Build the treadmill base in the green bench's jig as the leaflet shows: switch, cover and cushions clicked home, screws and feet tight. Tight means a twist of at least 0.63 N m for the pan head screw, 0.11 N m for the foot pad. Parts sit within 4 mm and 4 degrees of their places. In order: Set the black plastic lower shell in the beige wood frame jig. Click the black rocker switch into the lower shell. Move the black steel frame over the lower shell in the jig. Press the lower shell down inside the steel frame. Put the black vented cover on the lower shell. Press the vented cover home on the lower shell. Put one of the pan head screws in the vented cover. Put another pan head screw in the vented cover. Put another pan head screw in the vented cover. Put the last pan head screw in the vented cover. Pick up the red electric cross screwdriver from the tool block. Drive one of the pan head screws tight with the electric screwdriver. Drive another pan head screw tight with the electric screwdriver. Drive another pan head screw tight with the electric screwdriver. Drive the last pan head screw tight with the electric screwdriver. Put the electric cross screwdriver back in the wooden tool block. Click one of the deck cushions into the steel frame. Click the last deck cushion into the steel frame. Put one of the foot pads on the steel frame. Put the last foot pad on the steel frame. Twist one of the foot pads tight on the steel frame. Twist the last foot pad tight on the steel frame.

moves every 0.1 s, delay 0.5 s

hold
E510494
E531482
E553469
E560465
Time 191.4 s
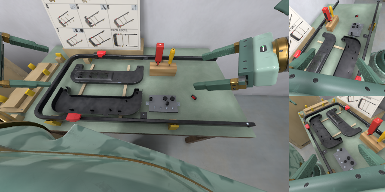C559 R539553302432563538543492590110e617569250 L424556309565565541521537409110e375581249 E517559

E547473
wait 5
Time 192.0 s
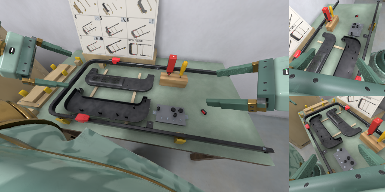C553 R549555293440563548557492582110e618571230 L437557319570565530506537407110e380583268 E527553

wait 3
L502500500499500500500
L505501500497500499500
L508502500495499498500
L510502501494499498500e506504510
L512502501493499498500e507504513
L515502501491499498500e507503515
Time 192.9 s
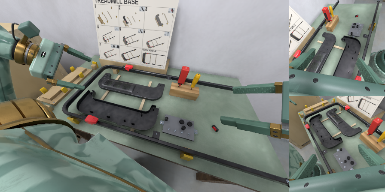C550 R555556288444563554564492576110e617572218 L446558324573564523497537407110e384584279 E532550

L518503500489498498500e508503516
R500499499 L520503500488498498500e509503518
L522503499487498499500e510503520
L523503498486498500500e511501522
L525503497486497501500e513500523
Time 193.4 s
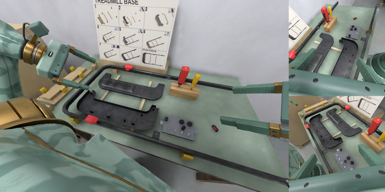C550 R555556288444563554564492576110e617572218 L450560325574564518499528404110e386585283 E532550

L526504496485497502500e514499524
L527504495484496503500e514497524
L527504494483495505500e514495525
L527504493483494506500e515492526
L526505492484493508500e515490526
